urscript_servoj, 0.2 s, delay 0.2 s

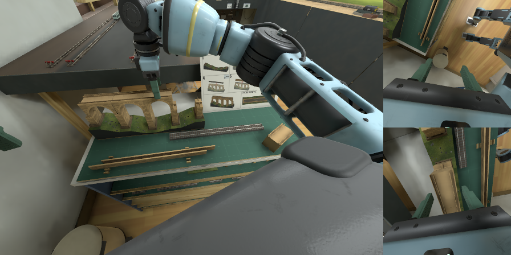R joints 125 15 -82 66 92 -101 -21, 607 -97 210, 2 0 -100, -95 31 -2, 70. L joints -22 137 86 119 -53 96 -13, 358 167 318, 0 1 -100, -100 0 0, 70. Torso joints 395. Base. Head -26 50. Camera 188 -33 475, 58 -28 -77, -43 -90 0
servoj([2.1867, 0.2686, -1.4353, 1.1467, 1.6055, -1.7690, -0.3707]) # right
rq_move(93) # right
servoj([-0.3774, 2.3960, 1.4965, 2.0827, -0.9174, 1.6824, -0.2223]) # left
rq_move(94) # left
set_torso([0.395])
set_base([0.000, 0.000, 0.0000])
set_head([-0.4467, 0.8726])

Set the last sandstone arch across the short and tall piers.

servoj([2.1826, 0.5475, -1.3962, 1.5203, 1.6509, -1.8045, -0.3428]) # right
rq_move(86) # right
servoj([-0.3731, 2.3955, 1.4993, 2.0803, -0.9140, 1.6866, -0.2229]) # left
set_torso([0.394])
set_base([0.000, 0.000, 0.0002])
set_head([-0.4446, 0.8730])
